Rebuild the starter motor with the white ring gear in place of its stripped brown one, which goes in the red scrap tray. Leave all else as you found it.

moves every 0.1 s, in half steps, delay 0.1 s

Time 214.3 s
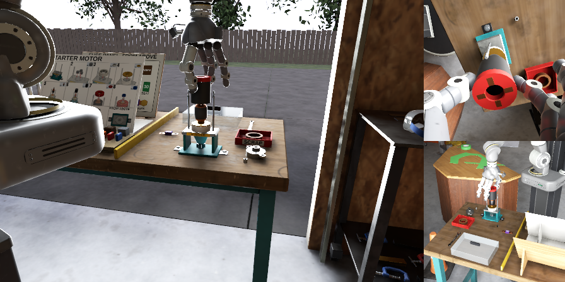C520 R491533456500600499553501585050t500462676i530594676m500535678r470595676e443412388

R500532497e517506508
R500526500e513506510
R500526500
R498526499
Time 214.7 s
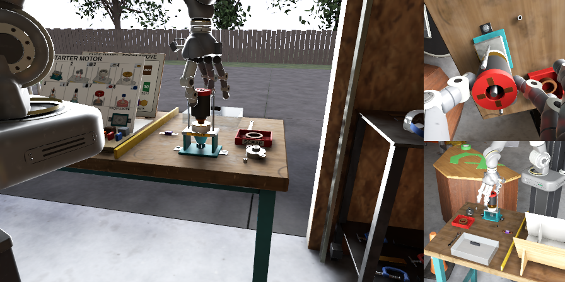C520 R491542456500600499553500585050t500462676i530594676m500535678r470595676e447414391

R498524499
R500512500
R500502500
hold
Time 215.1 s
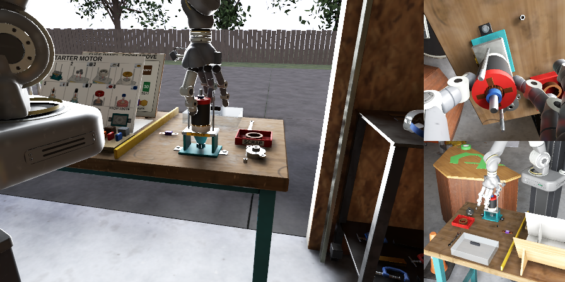C520 R491546456500600500553500585050t500462676i530594676m500535678r470595676e449415392

hold
R498500499t500507499m500489498
Rt500501500m500499500
Rt500499500m500501500
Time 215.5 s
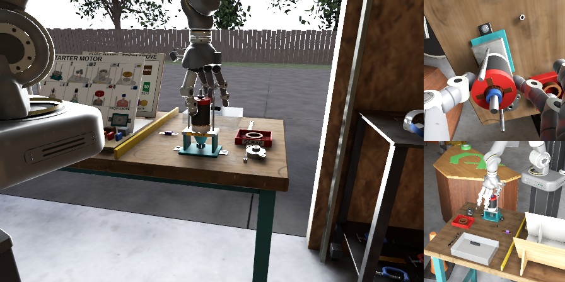C520 R491546456500600500553500585053t500461676i530594676m500537678r470595676e449415392

R500500500t500497500m500503500
Rt500496500m500503500
Rt500493500i500509496m500507500r500508496
Ri500519490r500516491
Rt500496500i500520489r500517490
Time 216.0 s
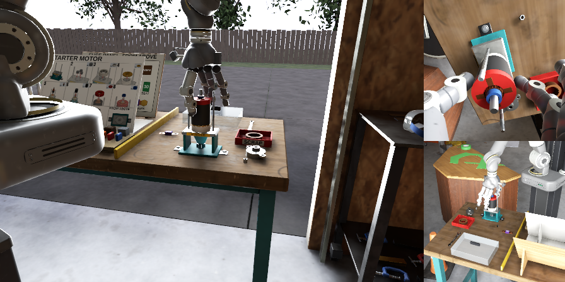C520 R491546456500600500553500585065t500455676i530603672m500543678r470602672e449415392

Ri500516489r500516489
Ri500511491r500512491
R500492500i500505496r500509493
R500478500i500506495r500506496
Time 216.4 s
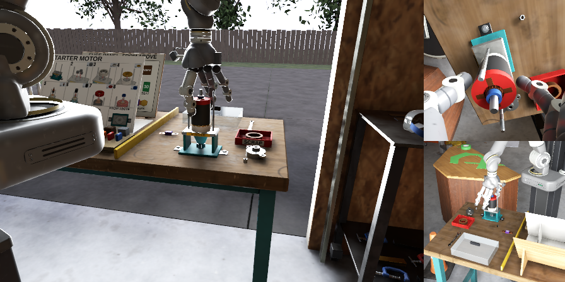C520 R491546456500600500553500585068t500453676i530617664m500544678r470619661e449415392

R500460500r500504497
R500440500i500505496r500503498
R515430497500510500500i500505496
R539434492500526500500i500505496r500501499
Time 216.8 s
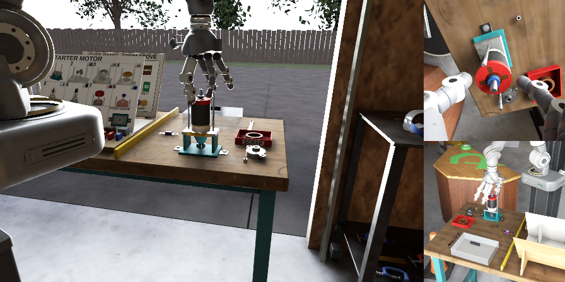C520 R493532456501600500558499582068t500453676i530623659m500544678r470625657e443412388

R565468487499542502500
R588522485499556502500
R597558482499562502500
R600568482500564500500
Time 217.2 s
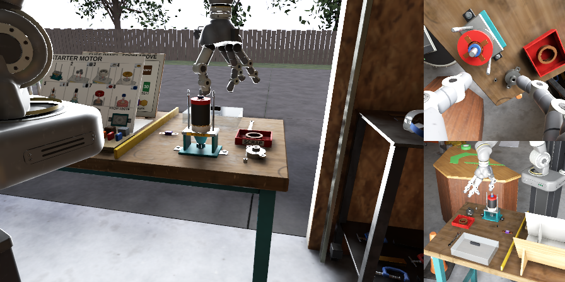C520 R510535453499600499583501555068t500453676i530625657m500544678r470624657e452416391

R595568482501562498500
R590572481501560498500
R577578486501550498500
R553582490500534497500
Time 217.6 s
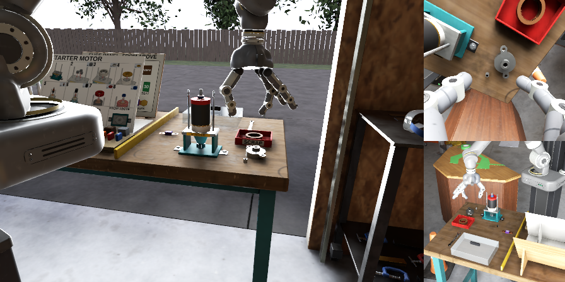C520 R531553449498600500599502511068t500453676i530625657m500544678r470624657e467425398

R528576494501518496500
R508564499
R501542498501502498500
R500518500
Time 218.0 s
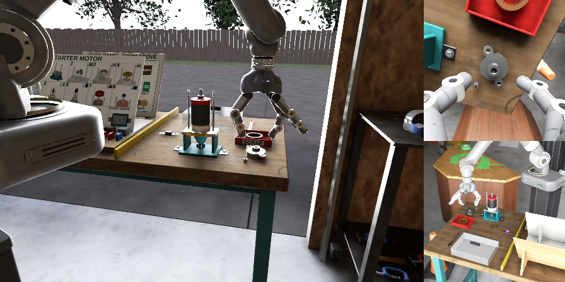C520 R533565448499600500600501505068t500453676i530625657m500544678r470624657e474431402

hold
hold
hold
R500516500
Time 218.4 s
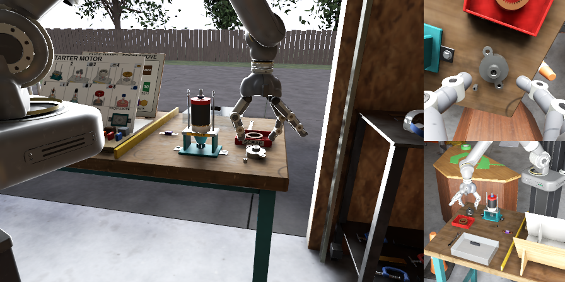C520 R533565448500600500600500505068t500453676i530625657m500544678r470624657e474431402

R500530500
R500540500
R500540500e519518505
R498534499e516516502
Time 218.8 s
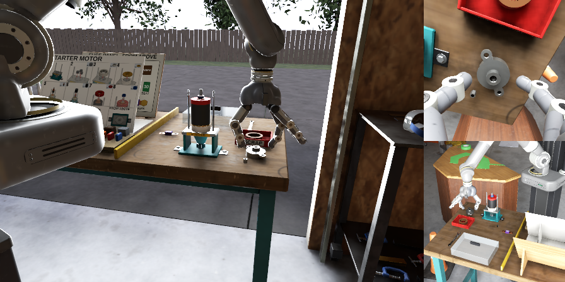C520 R533573448500600500600500506068t500453676i530625657m500544678r470624657e477435404

R498524499e510512503
R500512500
hold
R501500498
